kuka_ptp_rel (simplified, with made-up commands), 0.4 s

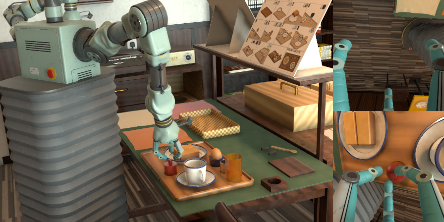R joints 39 120 -122 129 -84 -8 -45, 73 -475 82, 36 17 -92, -82 -43 -39, 27, tips 0 -22 147, 19 11 147, -19 11 147. L joints 113 64 -86 113 -124 139 -91, 392 343 389, 0 0 -100, 0 -100 0, 142, tips 0 82 147, 71 -41 147, -71 -41 147. Torso joints 410. Base. Camera -1070 -1406 702, 74 60 -30, 62 -78 -6

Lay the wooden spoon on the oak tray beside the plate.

R: PTP_REL {A1 -0.81, A2 4.10, A3 10.52, A4 3.75, A5 -19.75, A6 13.23, A7 21.57}
R: GRIP(28.1)
L: PTP_REL {A1 0.10, A2 -0.06, A3 -0.02, A4 -0.06, A5 -0.01, A6 0.10, A7 -0.05}
